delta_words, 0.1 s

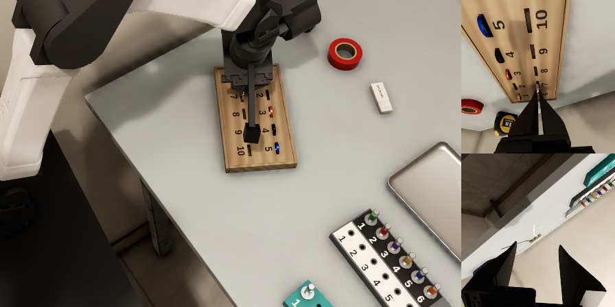R 234 739 -103, 68 48 55, -18 -62 76, 75. L 61 783 557, -4 91 42, -99 0 -11, 3. Camera 831, 4 87 49, 100 -5 0

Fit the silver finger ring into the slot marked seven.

R right 0 L left 1 down 1 away 2 tipaway 0 close 3
